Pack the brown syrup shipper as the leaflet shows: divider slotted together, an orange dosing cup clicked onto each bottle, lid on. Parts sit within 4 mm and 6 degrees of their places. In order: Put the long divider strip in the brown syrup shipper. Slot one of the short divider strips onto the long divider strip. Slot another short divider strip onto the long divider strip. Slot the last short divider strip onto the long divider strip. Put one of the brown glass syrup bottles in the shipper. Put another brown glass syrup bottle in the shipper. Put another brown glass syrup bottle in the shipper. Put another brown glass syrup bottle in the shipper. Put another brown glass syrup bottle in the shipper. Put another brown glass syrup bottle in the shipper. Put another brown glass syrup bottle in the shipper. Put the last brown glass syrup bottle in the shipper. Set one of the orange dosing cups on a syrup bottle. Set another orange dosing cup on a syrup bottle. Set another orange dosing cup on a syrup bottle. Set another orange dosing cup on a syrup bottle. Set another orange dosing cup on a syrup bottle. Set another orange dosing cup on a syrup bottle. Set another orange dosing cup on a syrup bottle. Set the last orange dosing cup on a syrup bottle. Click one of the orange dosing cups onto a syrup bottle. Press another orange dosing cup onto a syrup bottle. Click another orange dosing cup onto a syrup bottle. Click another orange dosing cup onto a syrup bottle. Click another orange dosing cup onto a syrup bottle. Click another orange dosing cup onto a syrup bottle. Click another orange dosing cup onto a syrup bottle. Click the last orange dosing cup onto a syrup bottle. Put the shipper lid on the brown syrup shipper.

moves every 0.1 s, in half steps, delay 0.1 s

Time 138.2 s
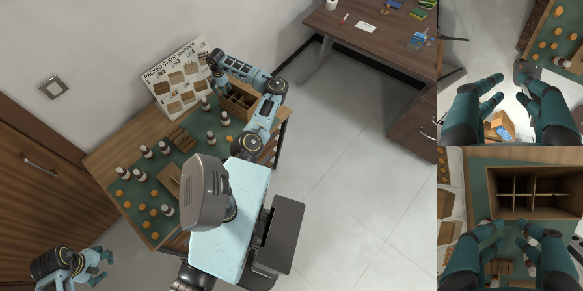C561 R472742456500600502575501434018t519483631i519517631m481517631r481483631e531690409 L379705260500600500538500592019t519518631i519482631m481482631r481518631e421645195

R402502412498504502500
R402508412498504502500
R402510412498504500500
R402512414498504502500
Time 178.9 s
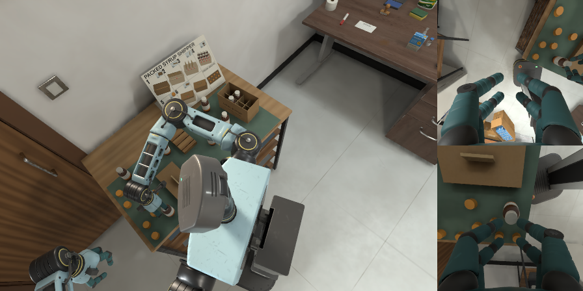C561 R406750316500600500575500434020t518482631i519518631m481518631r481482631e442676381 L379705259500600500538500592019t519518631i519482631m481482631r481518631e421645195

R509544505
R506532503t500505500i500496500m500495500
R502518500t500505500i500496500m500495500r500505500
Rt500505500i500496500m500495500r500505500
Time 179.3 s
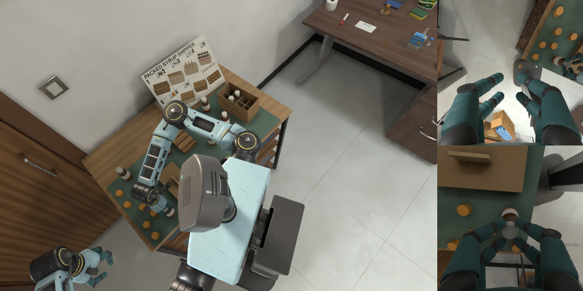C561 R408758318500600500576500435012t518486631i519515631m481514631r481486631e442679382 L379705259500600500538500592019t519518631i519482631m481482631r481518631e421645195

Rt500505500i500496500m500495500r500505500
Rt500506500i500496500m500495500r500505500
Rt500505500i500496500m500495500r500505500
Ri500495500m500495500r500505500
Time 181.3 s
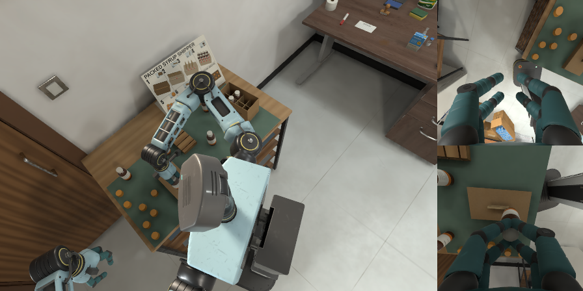C561 R421739348499600499576500435000t519496631i519507631m481506631r481495631e467671405 L379705259500600500538499592019t519518631i519482631m481482631r481518631e421645195

R560476618
R562476618
R566478617
R569478615
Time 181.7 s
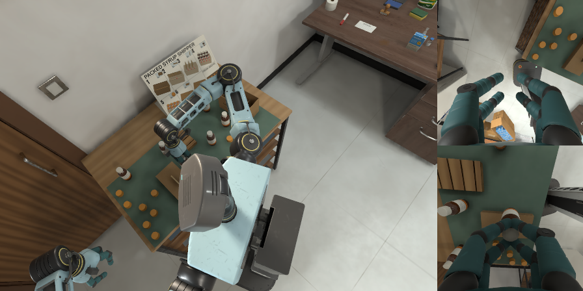C561 R432734369499600499576500435000t519496631i519507631m481506631r481495631e491674414 L379705259500600500538500592019t519518631i519482631m481482631r481518631e421645195

R571478613
R573476610
R576476608
R578476608
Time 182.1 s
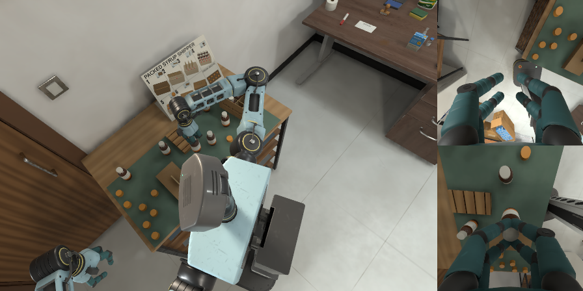C561 R446730391499600499576500435000t519496631i519507631m481506631r481495631e520684413 L380705259500600500538500592019t519518631i519482631m481482631r481518631e421645195

R580478608e587548466
R582478607e573546466
R582478603
R585478601
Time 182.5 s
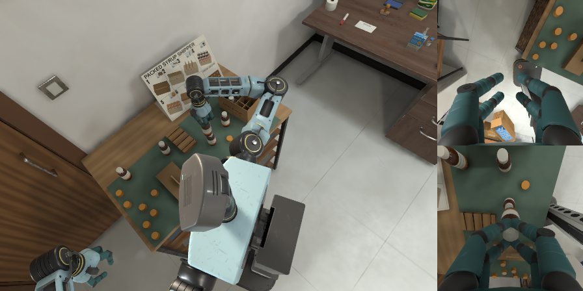C561 R459727408499600499576500435000t519496631i519507631m481506631r481495631e532690408 L380705260500600500538500592019t519518631i519482631m481482631r481518631e421645195

R587476601e552508468
R589476599e546486471
R589478599e539472475
R589478599e537464476
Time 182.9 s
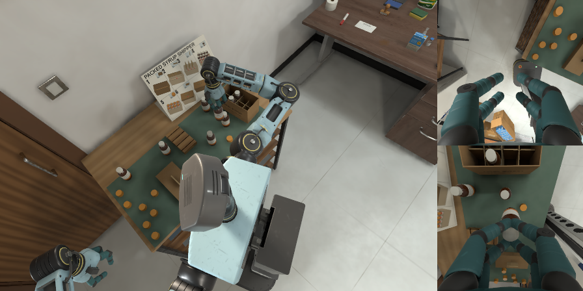C561 R476722429499600499576500435000t519496631i519507631m481506631r481495631e543692401 L380705260500600500538500592019t519518631i519482631m481482631r481518631e421645195

R589482599e531458480
R591486600e522456485 Le500500500
R589490599e514452488 Le500498500
R587498597e502458496
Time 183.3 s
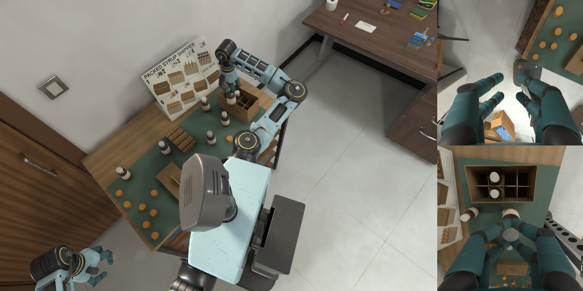C561 R490720445499600499576500435000t519496631i519507631m481506631r481495631e547686398 L380705260500600500538500592019t519518631i519482631m481482631r481518631e421645195

R577510584
R564522568
R543528543
R523528523
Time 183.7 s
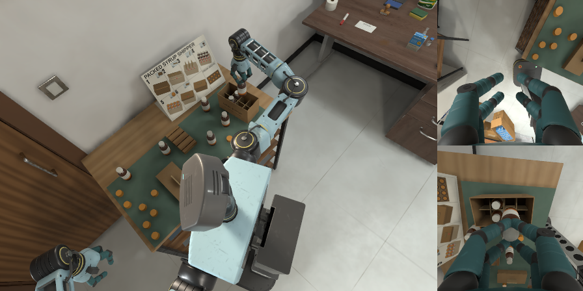C561 R504724460500600499576499435000t519496631i519507631m481506631r481495631e547681398 L380705260500600500538500592019t519518631i519482631m481482631r481518631e421645195

R511518507
hold
hold
hold
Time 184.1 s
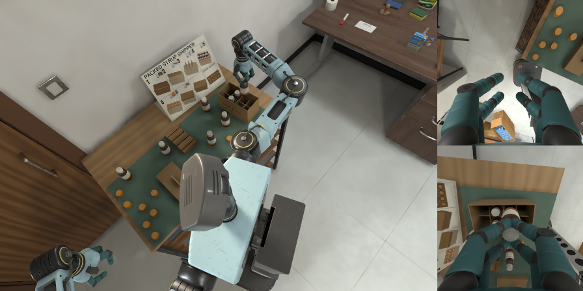C561 R505726461500600500576500435000t519496631i519507631m481506631r481495631e547681398 L380705260500600500538500592019t519518631i519482631m481482631r481518631e421645195

hold
hold
R501496494
R499496492
hold
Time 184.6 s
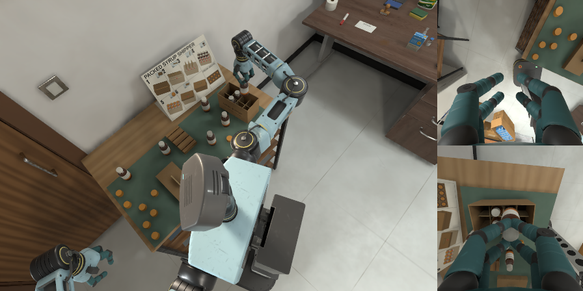C561 R505726461500600500576500435000t519496631i519507631m481506631r481495631e547681398 L380705260500600500538500592019t519518631i519482631m481482631r481518631e421645195

hold
hold
R502518498
R502538500
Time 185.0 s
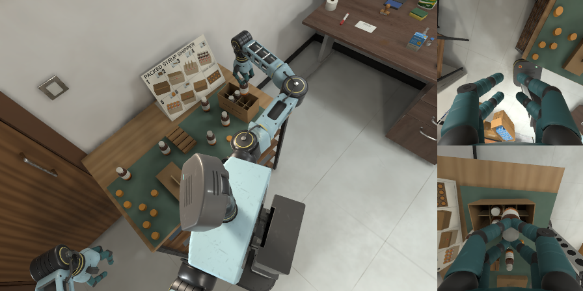C561 R505727461500600500576500435000t519496631i519507631m481506631r481495631e547681398 L380705260500600500538500592019t519518631i519482631m481482631r481518631e421645195

R504552500502502502500
R504552500
R504550498502500500500
R502548496e500510502
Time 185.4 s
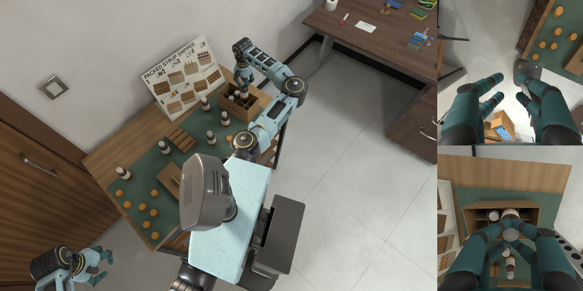C561 R505737462500600500575500434000t519496631i519507631m481506631r481495631e548681398 L380705260500600500538500592019t519518631i519482631m481482631r481518631e421645195

R499558494502500498500
R497568492504500498500
R499570492
R501562494
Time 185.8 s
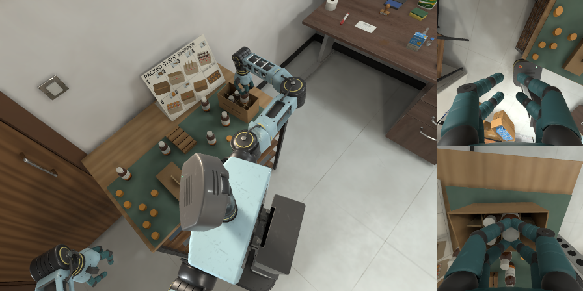C561 R505748461501600501575500434000t519496631i519507631m481506631r481495631e548683398 L380705260500600500538500592019t519518631i519482631m481482631r481518631e421645195

R500550496502500500500
R500536496
R500520496
hold
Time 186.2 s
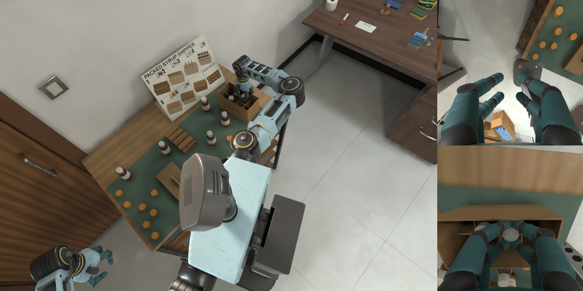C561 R505757461501600502576500434000t519496631i519507631m481506631r481495631e547683399 L380705260500600500538500592019t519518631i519482631m481482631r481518631e421645195

hold
R502498498t500510495r500515492
Rt500505497i500491495m500490494r500509495
Rt500494499i500502499m500502498r500497499
Rt499487500i500509500m500511500r500488500
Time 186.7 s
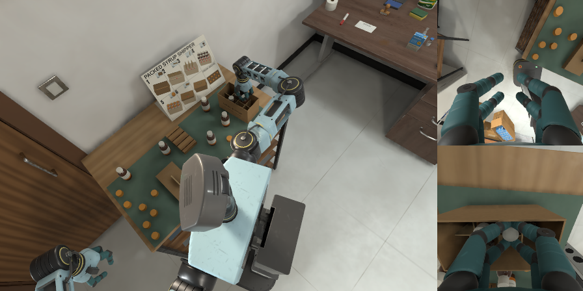C561 R505758461501600502576501434000t519495630i519508630m481507631r481494630e546683399 L379705260500600500538500592019t519518631i519482631m481482631r481518631e421645195

Rt499486501i500510501m500512501r500488501
Rt500487501i500511501m500512501r500489501
Ri500508500m500509500r500495500
Rt500499500i500504500m500503500r500498500
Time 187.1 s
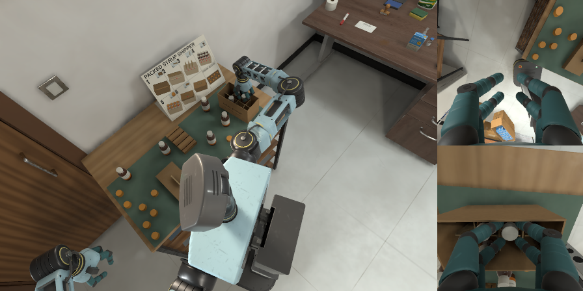C561 R505758461501600502576501434021t518481631i519517631m481518631r481483631e546683399 L379705260500600500538500592019t519518631i519482631m481482631r481518631e421645195

Rt500502500i500500501m500499500
Rt500503499i500495499m500495499r500504499
Rt500505498i500490497m500490497r500509497
Rt500504499i500493498m500493498r500507498
Rt500502500i500496499m500496499r500503499
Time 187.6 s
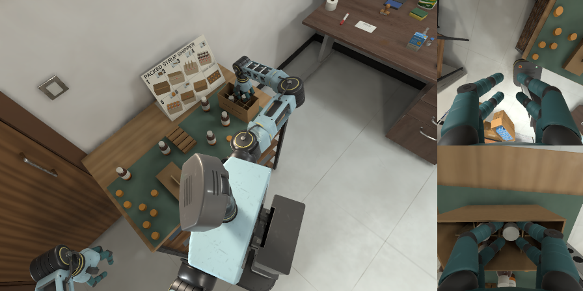C561 R505758461501600502576501434018t519483630i519516630m481516630r481485630e546683399 L379705260500600500538500592019t519518631i519482631m481482631r481518631e421645195

Rr500499500
R500494496t500501500m500501500
R500472496
R493446491t500500501i500501501m500502501r500498501e507498495
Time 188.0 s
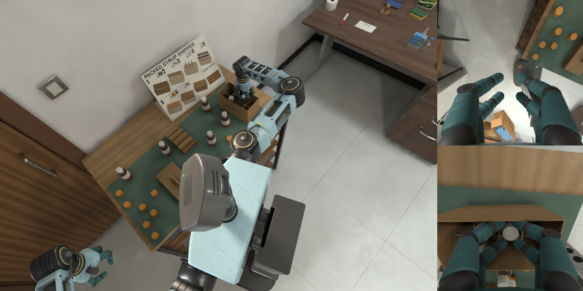C561 R505757461501600502576501434012t519485630i519513629m481512629r481487629e547683399 L380705260500600500538500592019t519518631i519482631m481482631r481518631e421645195

R465436476498500500500t500497501i500505502m500505502r500495502e502502498
R435442458498500502500m500505502
R442464463
R468484478
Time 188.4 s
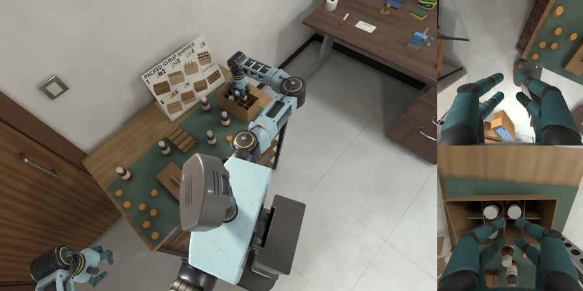C561 R497747456501600502576501434018t519483631i519516631m481517631r481484631e547683398 L380705260500600500538500592019t519518631i519482631m481482631r481518631e421645195

hold
Ri500501500
R502498498
hold
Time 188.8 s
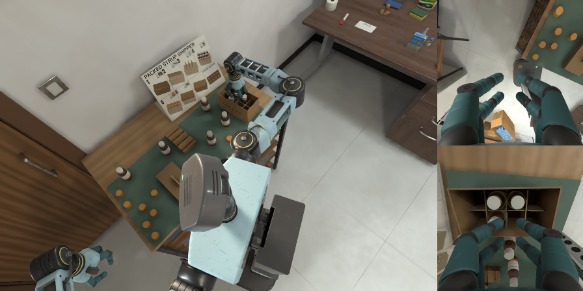C561 R495746455500600501576501434019t519482631i519518631m481518631r481483631e547683399 L380705260500600500538500592019t519518631i519482631m481482631r481518631e421645195

hold
R484484486
R465472476
R435468458498500500500
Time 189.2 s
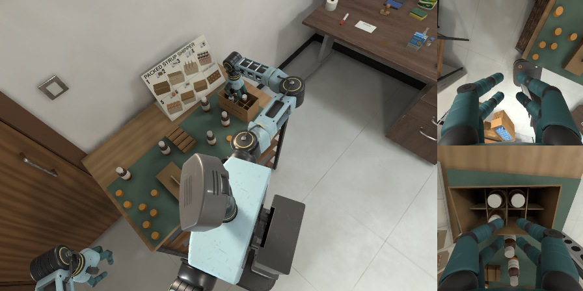C561 R493745454500600501575501434020t519482631i519518631m481518631r481483631e547683399 L379705260500600500538500592019t519518631i519482631m481482631r481518631e421645195

R414474443
R399482435
R393486433
R393492433
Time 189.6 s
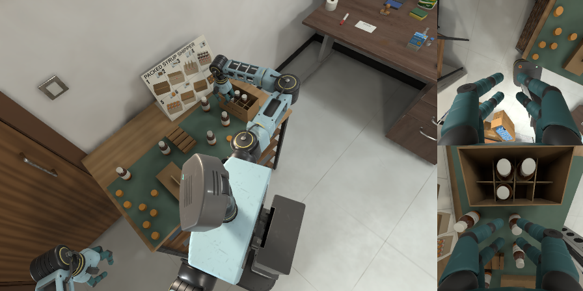C561 R477741445501600501575500434020t519482631i519518631m481518631r481483631e542682402 L379705260500600500538500592019t519518631i519482631m481482631r481518631e421645195

R393494433
R393498433
R393498433
R394500431
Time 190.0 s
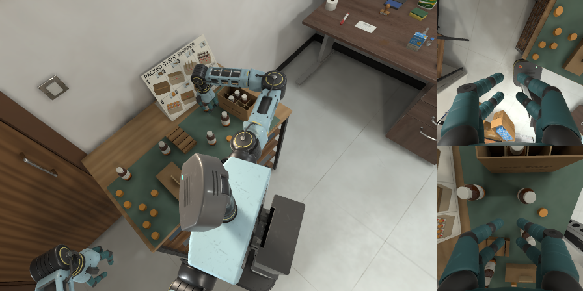C561 R458740433501600501575500434020t519482631i519518631m481518631r481483631e532684409 L380705260500600500538500592019t519518631i519482631m481482631r481518631e421645195

R393500433
R393502433
R393502433e403510519
R393502433e400506512
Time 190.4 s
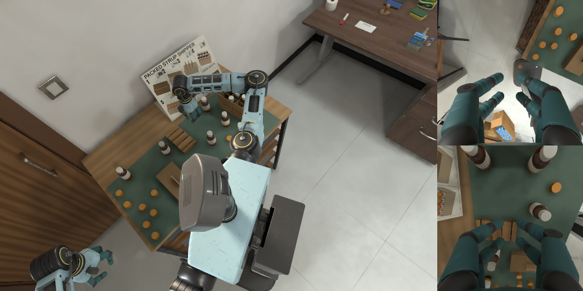C561 R438740422501600500575499434020t519482631i519518631m481518631r481483631e516686414 L379705260500600500538500592019t519518631i519482631m481482631r481518631e421645195

R393502433
R395504433500498502500
R395506433
R395510433
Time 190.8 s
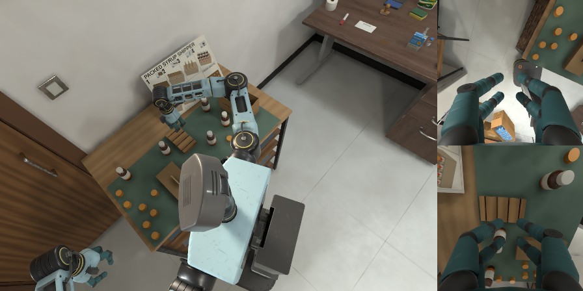C561 R418741410501600500576499435020t519482631i519518631m481518631r481483631e496688416 L379705259500600500538500592019t519518631i519482631m481482631r481518631e421645195

R399512435
R412514443
R427516453
R450516468
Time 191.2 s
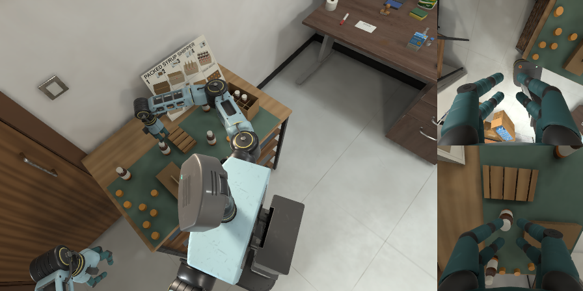C561 R398744398501600500576499435020t519482631i519518631m481518631r481483631e474690410 L379705259500600500538500592019t519518631i519482631m481482631r481518631e421645195

R470516482
R489512493
R498506498
hold
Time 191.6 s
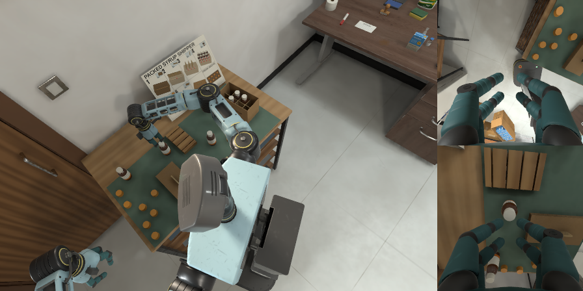C561 R394747396501600500576500435020t519482631i519518631m481518631r481483631e470691408 L379705259500600500538500592019t519518631i519482631m481482631r481518631e421645195

hold
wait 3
R504498502
hold
hold
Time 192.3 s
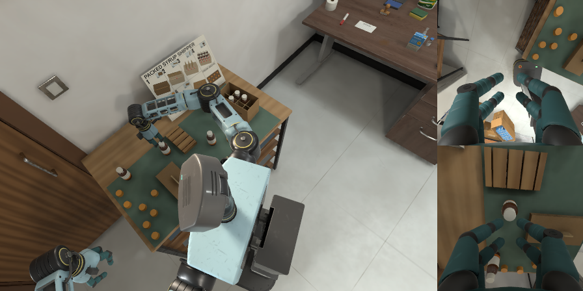C561 R394747396500600500576500435020t519482631i519518631m481518631r481483631e470691408 L379705259500600500538500592019t519518631i519482631m481482631r481518631e421645195

R502500500
hold
hold
R509516507
R516534514
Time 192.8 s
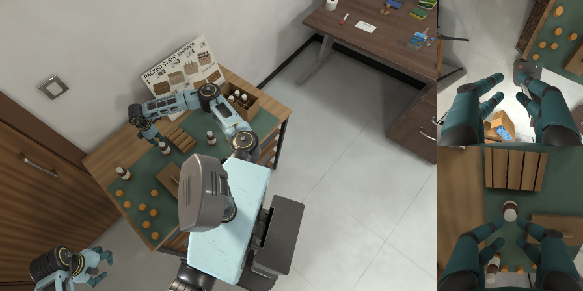C561 R394747396500600500576500435020t519482631i519518631m481518631r481483631e470691408 L379705259500600500538500592019t519518631i519482631m481482631r481518631e421645195

R516550516500500502500
R513552512t500505500i500494500m500495500r500505500
R507544507
R504532502t500505500m500495500r500505500
